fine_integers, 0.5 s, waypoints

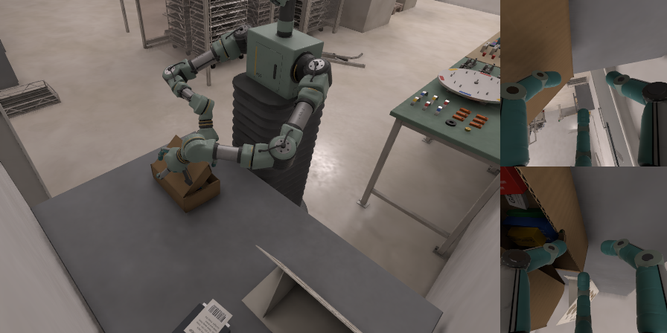R 425 36 92, 24 49 -84, -83 55 8, 50, tips 0 -33 147, 29 17 147, -28 16 146. L 620 25 161, 23 -65 -72, 87 46 -15, 63, tips 0 40 147, 34 -20 146, -34 -20 147. Base. Camera 964 887 976, -50 -55 -67, -77 64 5
42534,3610,9250,-12135,23415,4619,4983,0,-3307,14696,2850,1656,14659,-2838,1625,14634,61966,2538,16109,12222,21709,-6624,6340,0,3985,14687,3443,-2017,14624,-3387,-2002,14702,0,0,0

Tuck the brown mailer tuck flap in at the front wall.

42516,3688,9078,-12198,23463,4756,5047,0,-3318,14596,2851,1667,14683,-2841,1635,14662,58780,4131,18465,12516,21844,-7051,6368,0,3941,14684,3457,-2035,14623,-3394,-2014,14697,5,-3,0
